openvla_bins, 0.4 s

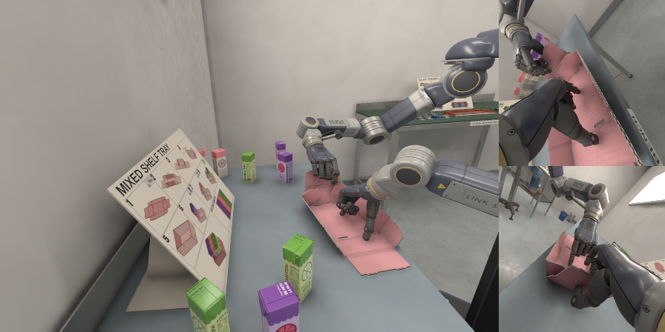R 253 62 745, 10 100 -1, 6 -2 -100, 30, tips 16 16 107, 16 78 108, 6 44 74, -10 40 66, -21 39 59. L 283 154 642, -18 93 33, 15 36 -92, 68, tips 16 11 122, 15 -101 125, 6 -43 74, -10 -40 67, -21 -39 60. Base. Camera 1293, -7 -93 -37

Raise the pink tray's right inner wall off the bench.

128 125 125 128 128 128 76 128 128 128 128 128 128 128 128 128 128 128 128 128 128 128 128 128 128 128 128 128 143 128 128 128 128 127 128 128 128 128 128 128 128 128 128 128 128 128 128
